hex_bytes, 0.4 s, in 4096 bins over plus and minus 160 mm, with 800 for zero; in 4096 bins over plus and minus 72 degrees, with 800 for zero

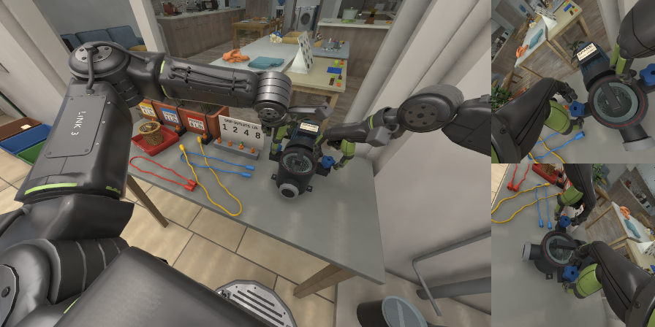R 235 330 332, 0 100 -1, -58 1 81, 42, tips 15 18 124, 23 75 125, 6 75 125, -10 40 66, -21 39 59. L 95 327 397, 1 100 0, -29 0 -96, 41, tips 15 -19 124, 23 -75 126, 6 -75 125, -10 -40 66, -21 -39 59. Base. Head 24 46. Camera 482, 0 72 69, 100 0 0

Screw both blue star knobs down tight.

7E77E87FC8038033589098008008008008008008008008008008008008008008008087FA80A7F780035591A800800800800800800800800800800800800800800800800800800800800
